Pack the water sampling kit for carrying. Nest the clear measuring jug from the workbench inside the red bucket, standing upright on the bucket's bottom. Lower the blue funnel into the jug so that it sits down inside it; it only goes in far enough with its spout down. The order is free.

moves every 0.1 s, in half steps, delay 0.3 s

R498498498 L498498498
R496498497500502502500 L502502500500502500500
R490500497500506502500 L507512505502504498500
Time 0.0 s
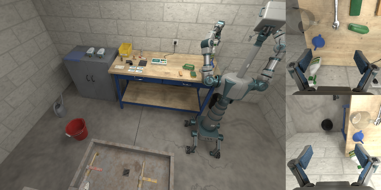C545 R795653593500600500401500515096e806637523 L705672618500600500401500516096e658642557

R482502500501512506500e507508511 L518528515505510497500e498524528
R471504502500520512500e514514516 L531546526505514497474e498540546
R465506505500526516500e518516519 L541562538507520495500e505546551
R458510508500530518500e520518519 L546574545509524493500e514542544
R455510506499534520500e520520517 L550578545509524493500e523542539
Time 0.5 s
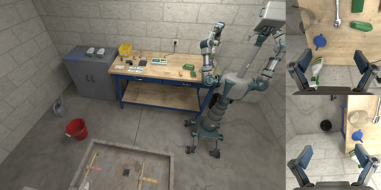C545 R792653593494600501403495524096e808638524 L709679621501600502403501523096e658647562

R453508504497534520500e516514512 L552578545509524493500e529546538
R453508504497532520500e511510510 L554578546511526493500e531546539
R453508504495532522500e515512512 L552580545511526493500e533548537
R453510504493534521500e514516514 L552582547513526496500e537552537
R455508506493532521500e511510510 L552580547513524496500e542554534
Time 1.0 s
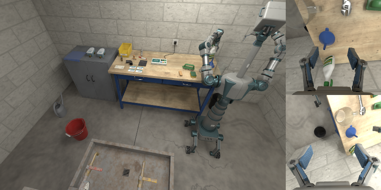C545 R780656596478598503417480552096e812641526 L723700634508599508410504544070e663657573

R455508506493532521500e507508507 L550578545513524496500e542558532
R453508506491532523500 L547576543513524496500e541560528
R451510503489530523500e512516514 L540574534511520495500e539556524
R453508506489530523500e514516516 L528568528508514497500
R455506506489530521500 L518560517
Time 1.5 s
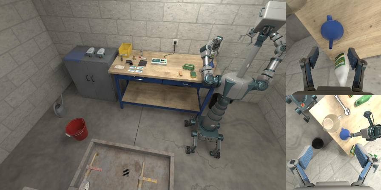C545 R768660598460592505442471576096e815643527 L737722647514598515423501564070e674671581

R455506504487528520500 L509554507502502498500
R459506503487524518500 L502544502
R467504502490518515500 L500532500
R478502501495512509500 L498520500
R486500498497506506500 L498508498
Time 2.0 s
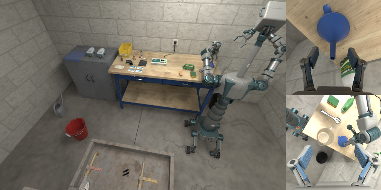C545 R757662600446584507469472591096e818645528 L742738652517597517427500569070e678681585

hold
hold
L496498497
hold
hold
hold
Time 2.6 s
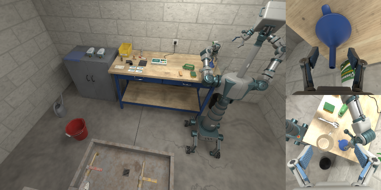C545 R754663601442581508476474594096e819646528 L742742652517597517427500569070e678682585

hold
R497494495 L497492495
R495494495 L495492493
hold
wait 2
R494500499500504502460 L500496498500500500460
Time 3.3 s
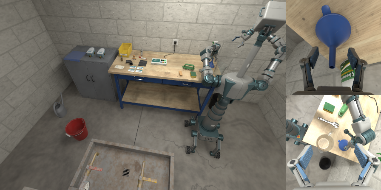C545 R753663600442581508476474593096e819645528 L742741652517597517427500569070e677682585

R488500498495506505460 L500494498500500500460
R478502501490512511460 L500492498500500500460
R467506504488518515468 L500492498502500500460
R459508505485522518500e497504508 L500492498502500500460
R455508506481524522500e497506510 L498486498500500500474
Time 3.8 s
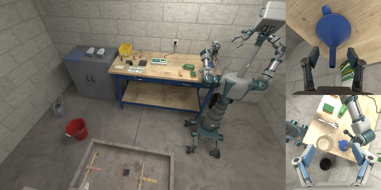C545 R752663601440580508480475595071e819646528 L742741652516597517427500569055e678682585

R453508506479524523500e498508512 L498472498
R455510506479524523500 L496456497500500498500
R453508506479522523500 L486440496499500494500
R453506506479522523500 L473430494499500490500e475476495
R451508505477522523500 L455430490496500483500e445472490
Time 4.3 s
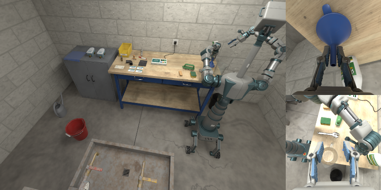C545 R741666603428569509504490599048e819647529 L743737652516597517427500569017e678680584

R451508505477520523500 L437438487495498475500e416480495
R451508505475518523500 L423446486494498469500e394492494
R451508505475516523500 L417450485492498467500e390504491
R453506506475516523500 L415450484493498465500e391512485
R455506504475516523500 L417452485493498465500e399520482
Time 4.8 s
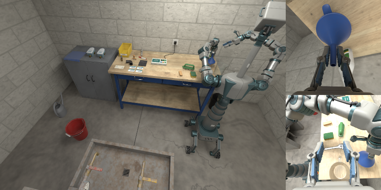C545 R729669605417554512523515596048e818649533 L733720651531594516428513568017e659673582

R455506504472514525500 L417452485493498465500e406528479
R457506504472514525500 L417450485493498465500e416530478
R459508506472512525500 L419452485492500467500e427532476
R457508504470512524500 L420450483492500467500
R457506504470510524500 L419450485493498465500e438546479
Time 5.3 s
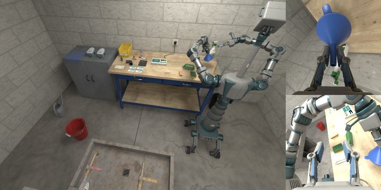C545 R717671608408538512530544585048e817653538 L710708647559580511435539565017e630677576

R459506505470508524500 L419450485493498465500e446552483
R459506505470506524500 L419450485493498465500e455558488
R459506505470506524500 L421450485492498467500e463556487
R459508505470506524500 L419450485493498465500e469550488
R461506503470504524500 L422448483493498465500e475548489
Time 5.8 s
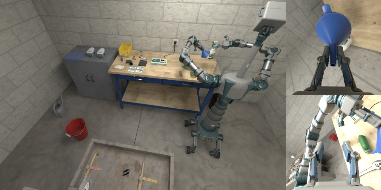C545 R705674610403521513524571566048e815661547 L688695644582557507451562561017e612688569

R461506503470502524500 L424448484493498465500e482546496
R459506505470502524500e487534524 L424448484494498467500e490544499
R459508505470500524500e472560541 L421450485494498467500e498542500
R459504505470498524500 L422450483493498465500e497534504
R469510506473498521500 L435460487494500469500e505530509
